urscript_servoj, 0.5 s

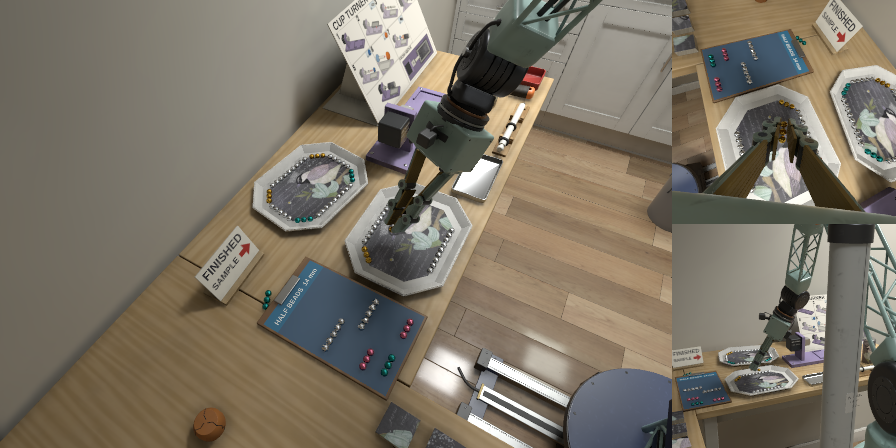R joints 7 43 111 -116 -30 55, 827 59 81, 24 42 -88, 87 -50 0, 13. Torso joints 157. Camera 651 550 756, 34 -50 -80, -87 -50 -6
servoj([0.1146, 0.7479, 1.9391, -2.0265, -0.5149, 0.9682])
rq_move(236)
set_torso([0.157])

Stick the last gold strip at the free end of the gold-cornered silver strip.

servoj([0.2129, 0.7827, 1.9074, -1.9328, -0.4417, 1.0171])
rq_move(245)
